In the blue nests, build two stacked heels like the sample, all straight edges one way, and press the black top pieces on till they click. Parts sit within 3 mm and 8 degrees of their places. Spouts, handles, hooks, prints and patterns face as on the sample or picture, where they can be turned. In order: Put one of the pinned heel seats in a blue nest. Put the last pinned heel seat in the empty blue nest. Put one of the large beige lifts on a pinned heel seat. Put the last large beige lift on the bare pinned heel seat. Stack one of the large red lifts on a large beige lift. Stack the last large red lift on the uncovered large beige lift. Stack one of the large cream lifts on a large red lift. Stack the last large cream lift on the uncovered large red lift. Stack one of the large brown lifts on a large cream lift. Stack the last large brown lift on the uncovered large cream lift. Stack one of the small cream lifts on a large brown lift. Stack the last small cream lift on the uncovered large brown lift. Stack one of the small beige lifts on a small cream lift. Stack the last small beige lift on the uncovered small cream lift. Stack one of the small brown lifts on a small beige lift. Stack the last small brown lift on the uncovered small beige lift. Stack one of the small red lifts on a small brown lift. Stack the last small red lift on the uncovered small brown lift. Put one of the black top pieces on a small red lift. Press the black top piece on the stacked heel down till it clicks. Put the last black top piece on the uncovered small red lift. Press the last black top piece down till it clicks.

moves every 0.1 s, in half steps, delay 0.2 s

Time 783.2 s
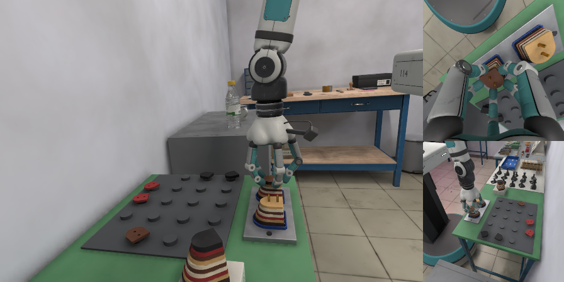C514 R530559384500600500403500522040t500471647i527492646m516522647r483522646l473492646e561401372

Rt500498500
R502496500t500499500
R502480500i501499500m501501500r499501500l499499500
R500464500t500499500i502499500m501502500r499502500l498499500
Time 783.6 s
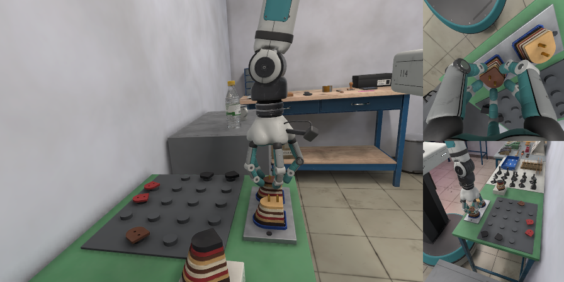C514 R530559384501600500403501522047t500468647i530491646m519525647r482525646l470491646e561401372

R494448498
R482442492500504500500t500499500r499501500
R452460481500512500500
R421484470500518500500
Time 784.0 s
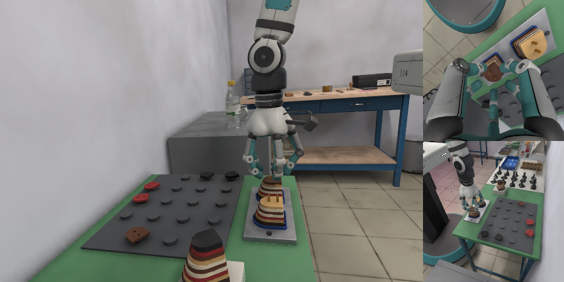C514 R529551384500600500403500523050t500467647i531490646m519527647r481527646l469490646e569395368

R401498460500522500500
R391500457500524502500
R387500455500524502500
R387498455498524500500
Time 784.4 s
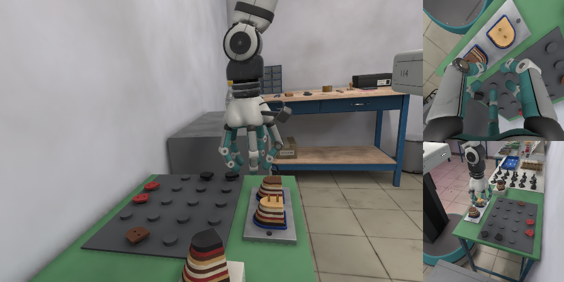C514 R508548376500600500408500538051t500467647i532490646m520527647r480527646l468490646e561399363

R387500455498524500500
R387506457500526502500
R387522457500526502500
R389540457500524502500
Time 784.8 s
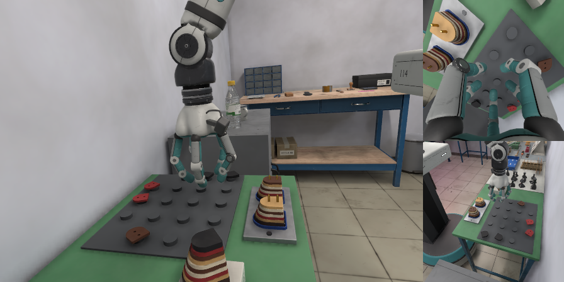C514 R483549366501600500416501555051t500467647i532490646m520527647r480527646l468490646e549409359

R395554458500522502500
R405556462498520502500
R435540475498514502500
R466522489500508502500
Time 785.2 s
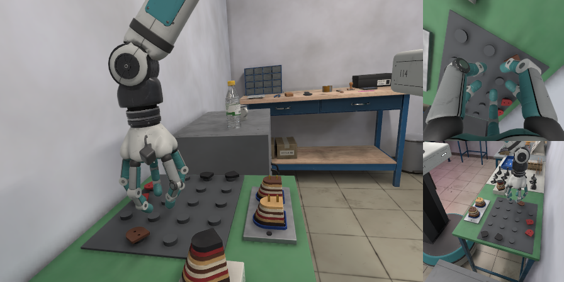C514 R460559357501600500427501568051t500467647i532490646m520527647r480527646l468490646e535428354

R488508498500504504500
hold
R502498502
hold
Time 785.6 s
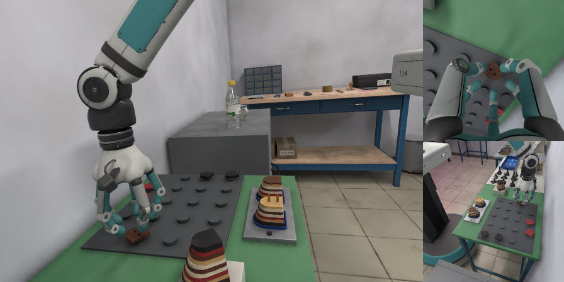C514 R456563355500600500430500571051t500467647i532490646m520527647r480527646l468490646e533433353

hold
R502514502
R502530502
R502534502
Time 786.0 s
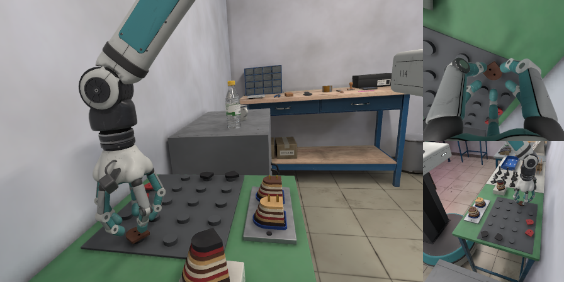C514 R455564355500600500430500571051t500467647i532490646m520527647r480527646l468490646e533434353

R502524502t500502500i499500500m499499500r501499500l501500500
R504514502t500505500i495501500m497496500r503496500l504501500
Rt500505500i496501500r505493500
Rt500505500i496502500m497496500r503496500l504501500
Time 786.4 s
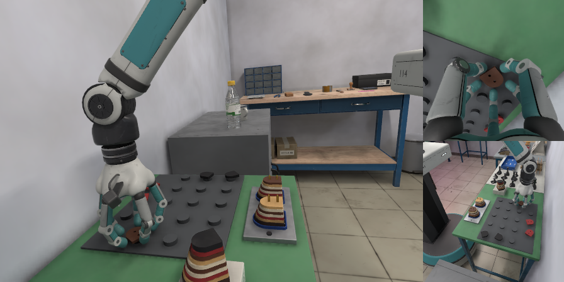C514 R456570356500600500430500571047t500469647i530490646m519526647r481526646l469490646e531438354

Rt500505500i496502500m497496500r503496500l504501500
Rt500501500i496502500m497496500r500499500l504501500
Ri499500500m500500499l504502500
Rt500505498i495501498m497495497r504495497l504501498
Rt500509496i491503495m494491495r507491495l508503495
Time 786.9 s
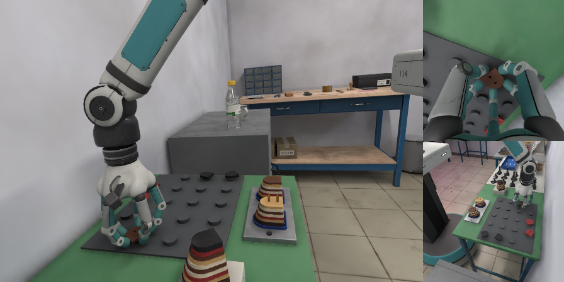C514 R456570356500600500430500571040t500472647i527492647m516523647r483522647l474491647e531438354

R502496500t500511495i487504494m492488494r509489494l512504494
R502480500l511503495
R502458500
R510428502500498500500
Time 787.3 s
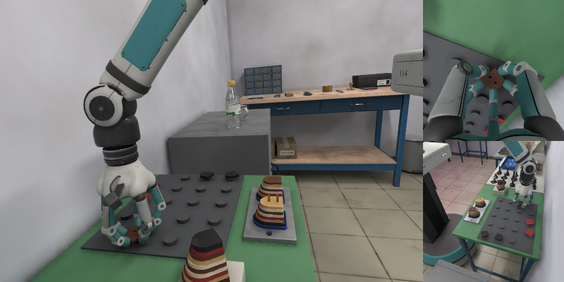C514 R456569355500600500430500571037t500474646i526492646m516522646r485521646l475493646e531437353

R526410503500494500500
R560420507500488500500
R594446510500480498500
R616474511500474498500
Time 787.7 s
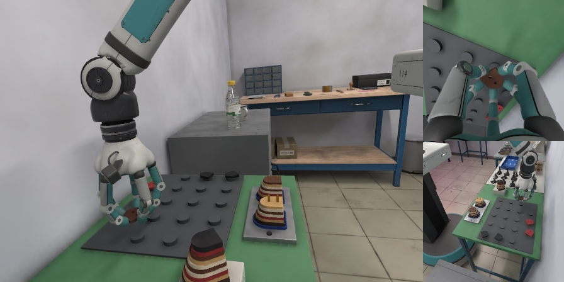C514 R462553356499600500426499568037t500474646i526492646m516521646r485521646l475493646e539422354

R626490511500470498500
R630498513500470500500
R628500513500470500500
R628500511500470498500i488503495m491490495l511501496
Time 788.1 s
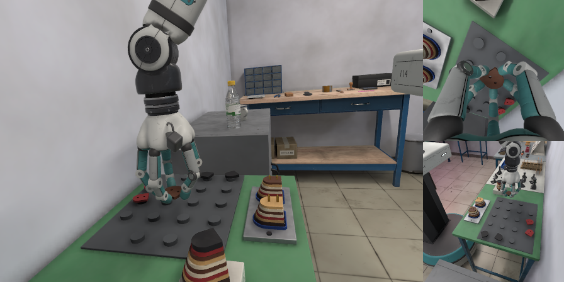C514 R484549358500600500415500553037t500474646i526492646m516521646r485521646l475493646e551406355

R628498511500472498500
R622498511500474498500
R608500509500476498500
R574510506500482498500
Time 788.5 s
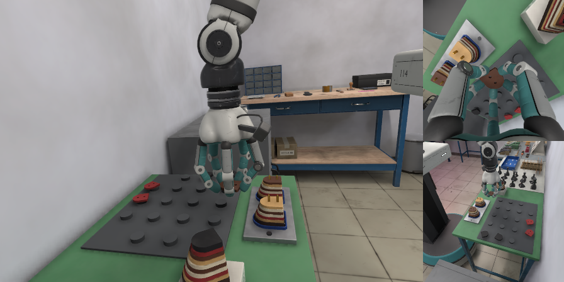C514 R511549360499600500406499534037t500473646i525492646m515522646r484521646l475492646e563397356

R538518505500490500500
R516522504
R506520502500500498500
R502512500
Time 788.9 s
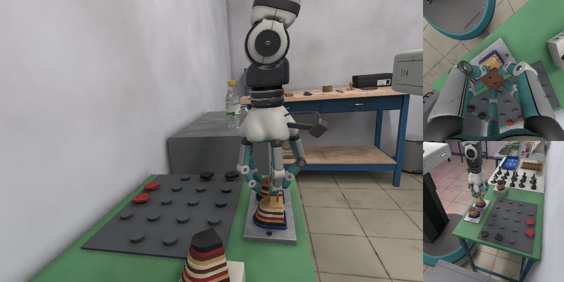C514 R525553361499600500403499523037t500473646i525492646m515522646r484521646l475492646e564396357

Ri488502495m493489494r510491494l511502495
hold
R502498502
R502500502
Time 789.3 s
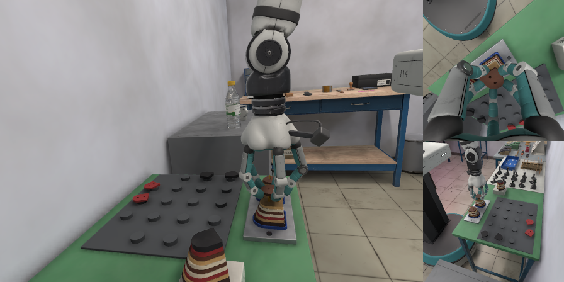C514 R525554360500600500403500523037t500473647i525492646m516521646r485521646l475492646e562397357

R502504502500498500500
R502506502
R502508500
R502508500
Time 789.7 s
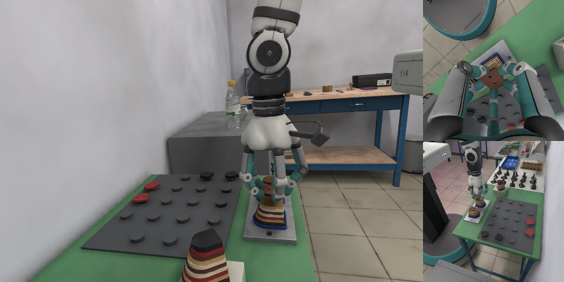C514 R525555361501600500402501522037t500473647i525492646m516521646r485521646l475492646e561398357

R502508502
R502506502
R502508502
R502510500t500508497i490502496m494493496r506493496l508501497
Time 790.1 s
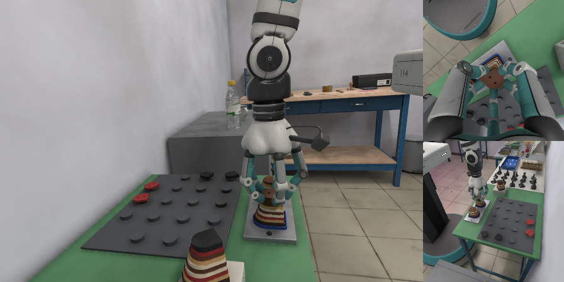C514 R525557361501600500402501522037t500473647i525492646m516521646r485521646l475492646e560399357

R502508500t500503499i497501499m498497499r502498499l503500499
R502504502t500499500i501500500m501500500r500501500l499500500
R502502502m501500500
Rt500499500m500501500r500501500
